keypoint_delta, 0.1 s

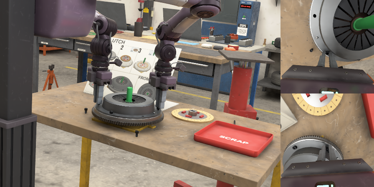R 114 421 1518, 0 100 0, 59 0 -81, 10. L -128 423 1516, 0 100 0, 59 0 -81, 12. Base. Camera 1296, 2 24 97, 100 -9 0

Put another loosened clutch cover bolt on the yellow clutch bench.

R499497499504500492496500510 L500496499495499510505499489 B500500500
